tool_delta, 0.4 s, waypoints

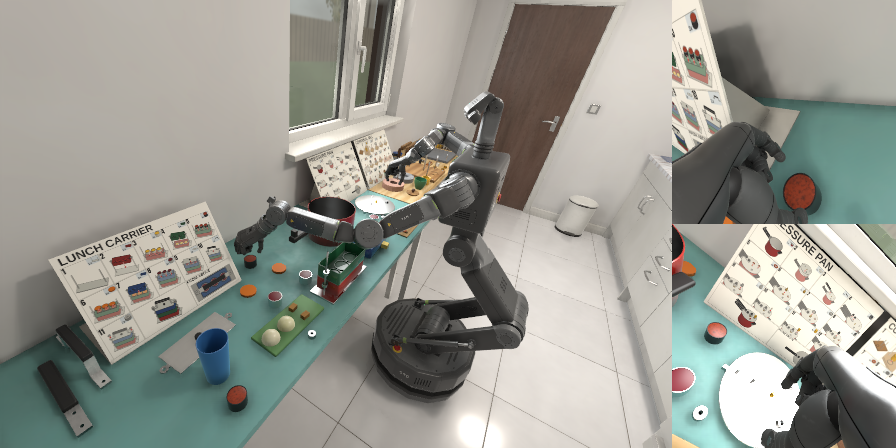R 338 571 1412, -1 100 0, -83 -1 55, 32, tips 15 14 125, 15 79 125, 6 44 74, -10 40 66, -21 40 59. L -263 693 918, -5 98 19, 97 1 23, 37, tips 15 -11 124, 15 -84 126, 6 -44 74, -10 -40 66, -21 -39 60. Base. Camera 764, 4 51 86, 100 -9 0

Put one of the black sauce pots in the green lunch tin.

R500500500500500500499t500500500i500499500m500500500r500500500l500500500 L495502535500500499501t500501500i500500500m500500500r500500500l500500499 B500500500
